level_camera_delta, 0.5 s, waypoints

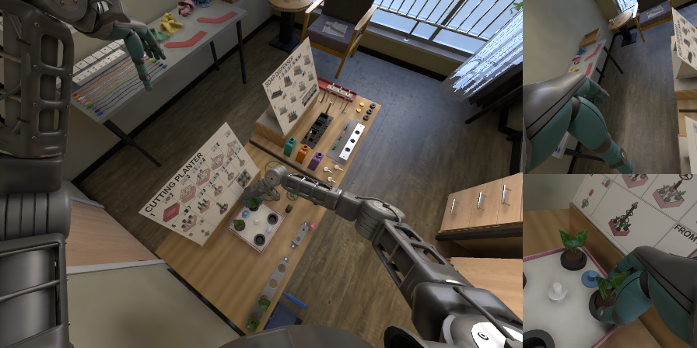R -39 810 203, 3 96 -28, -100 3 0, 26, tips 15 24 124, 24 64 125, 6 65 125, -10 43 56. L -270 294 421, 0 100 0, -1 0 -100, 96, tips 15 12 123, 21 -106 124, 4 -106 125, -13 -107 122. Base. Head -10 66. Camera 894, 0 91 41, 100 0 0

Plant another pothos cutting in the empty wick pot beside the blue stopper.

R500499500500500500505t500496500i500503500m500503500r500500500 L500500500 E501500
